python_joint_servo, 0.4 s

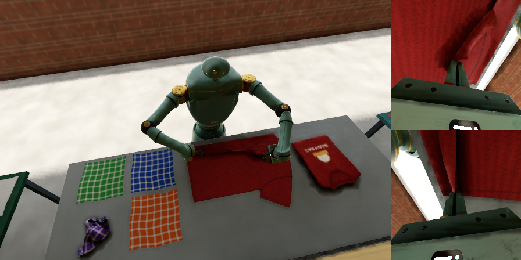R joints 93 53 -92 105 -120 125 -80, 408 -267 831, -48 -1 -88, 88 -1 -48, 4. L joints 99 29 -96 60 156 -136 -8, 548 249 844, -49 1 -87, -87 0 49, 4. Torso joints 219. Base. Camera 1105 -306 1955, -61 10 -78, 20 98 -4
right.servo_j([1.629, 0.928, -1.598, 1.830, -2.087, 2.173, -1.404])
right.gripper.move(0.004)
left.servo_j([1.729, 0.507, -1.674, 1.039, 2.727, -2.367, -0.134])
left.gripper.move(0.004)
torso.move(0.219)
base.move(0.000, 0.000, 0.000)

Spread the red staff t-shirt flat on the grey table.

right.servo_j([1.625, 0.913, -1.610, 1.806, -2.087, 2.180, -1.416])
right.gripper.move(0.002)
left.servo_j([1.693, 0.476, -1.664, 0.977, 2.698, -2.364, -0.174])
left.gripper.move(0.001)
